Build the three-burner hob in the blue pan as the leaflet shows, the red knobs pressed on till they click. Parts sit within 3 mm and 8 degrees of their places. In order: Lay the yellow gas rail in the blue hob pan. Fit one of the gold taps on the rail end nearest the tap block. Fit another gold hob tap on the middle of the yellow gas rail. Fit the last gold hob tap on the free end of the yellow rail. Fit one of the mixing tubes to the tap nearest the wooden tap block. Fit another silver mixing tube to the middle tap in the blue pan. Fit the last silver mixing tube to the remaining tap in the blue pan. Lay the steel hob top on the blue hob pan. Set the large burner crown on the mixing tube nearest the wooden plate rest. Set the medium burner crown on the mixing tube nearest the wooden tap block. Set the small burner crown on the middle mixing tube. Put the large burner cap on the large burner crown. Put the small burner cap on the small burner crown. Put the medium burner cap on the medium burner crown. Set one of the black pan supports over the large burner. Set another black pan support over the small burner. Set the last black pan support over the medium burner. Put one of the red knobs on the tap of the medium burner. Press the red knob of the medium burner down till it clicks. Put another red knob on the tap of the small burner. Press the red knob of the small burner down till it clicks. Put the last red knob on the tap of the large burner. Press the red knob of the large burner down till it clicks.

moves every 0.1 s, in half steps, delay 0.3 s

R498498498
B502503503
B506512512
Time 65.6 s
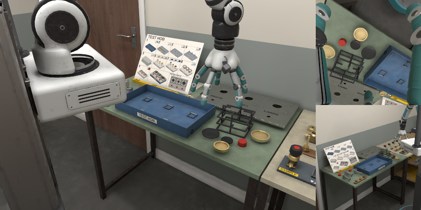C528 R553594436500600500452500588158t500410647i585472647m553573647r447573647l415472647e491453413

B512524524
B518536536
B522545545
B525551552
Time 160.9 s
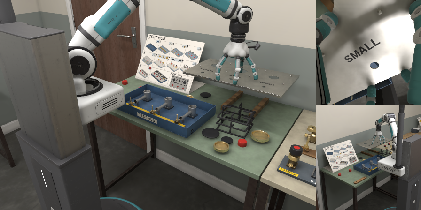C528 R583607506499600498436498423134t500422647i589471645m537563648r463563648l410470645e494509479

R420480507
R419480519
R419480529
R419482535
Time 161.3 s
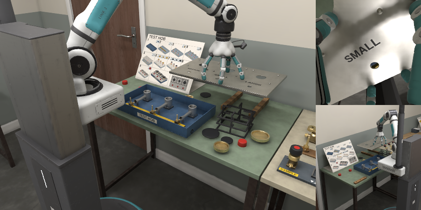C528 R566604503499600498436498423134t500422647i589471645m537563648r463563648l410470645e481498475

R417482537
R417482537
R419482537
R421484535
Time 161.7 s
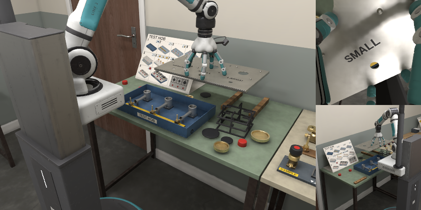C528 R549601510499600498436498423134t500422647i589471645m537563648r463563648l410470645e469491475

R425488534
R433498530
R443510526
R455520519
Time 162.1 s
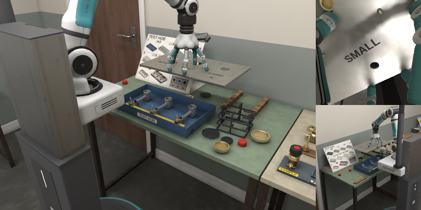C528 R531599518499600498436498423134t500422647i589471645m537563648r463563648l410470645e457486473

R470526513
R480530509
R484536505
R488542502
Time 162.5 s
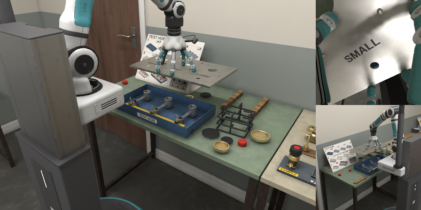C528 R520603524499600498436498423134t500422647i589471645m537563648r463563648l410470645e452485473

R494550500
R498554498
R500554498
R498552498
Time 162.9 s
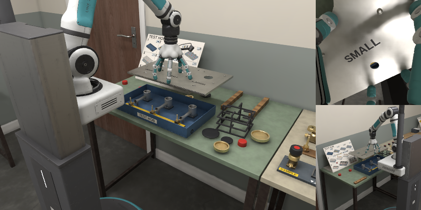C528 R517612525499600498436498423134t500422647i589471645m537563648r463563648l410470645e454486476

R498550498
R498534496
R500512496
R500496498
